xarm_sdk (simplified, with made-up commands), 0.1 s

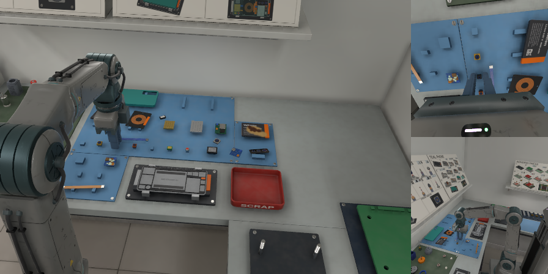R 446 -68 21, 0 0 -100, 99 -17 0, 17. Base. Camera -253 -221 666, 73 -9 -67, -10 -99 3
arm.set_servo_cartesian([446.2, -67.8, 21.2, -180.0, 0.0, 80.2])
arm.set_gripper_position(130)
base.move(0.0, 0.0, 0.0)

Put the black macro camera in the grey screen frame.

arm.set_servo_cartesian([446.3, -67.8, 21.4, -180.0, 0.0, 80.3])
arm.set_gripper_position(100)
base.move(-0.1, 0.0, 0.0)
